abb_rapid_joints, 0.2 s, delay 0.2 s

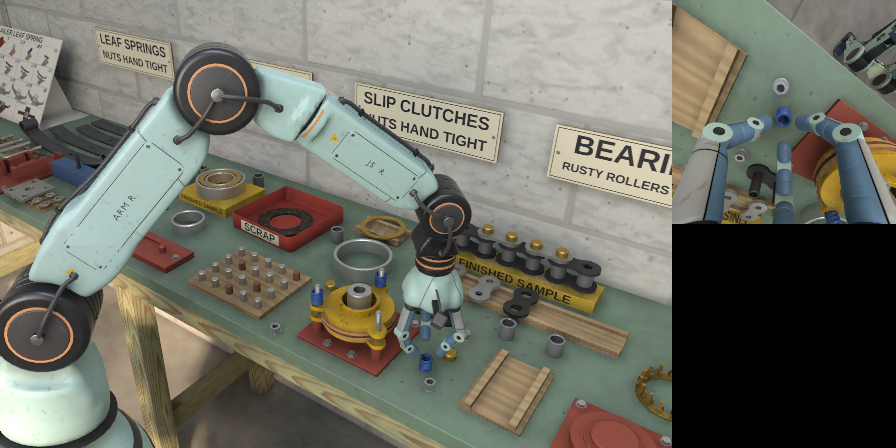R joints 44 27 93 9 52 -143, 366 -363 56, 0 0 -100, -6 100 0, 31, tips 0 -24 146, 20 12 147, -20 12 147. Torso joints 160. Base. Camera -337 -685 707, 71 51 -49, 59 -81 0
MoveAbsJ [43.8,26.9,92.8,9.5,52.5,-142.5], vmax, fine, tool0;
g_MoveTo 31.2;
Set_thumb [0.0,-23.7,146.5];
Set_index [20.4,11.7,146.6];
Set_middle [-20.3,11.9,146.8];
Set_torso [159.8];
Set_base [0.0,0.0,0.0];

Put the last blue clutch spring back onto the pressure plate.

MoveAbsJ [43.6,27.5,93.3,9.5,51.2,-142.3], vmax, fine, tool0;
g_MoveTo 31.4;
Set_thumb [0.0,-24.3,146.6];
Set_index [20.8,11.3,146.5];
Set_middle [-21.2,12.5,147.0];
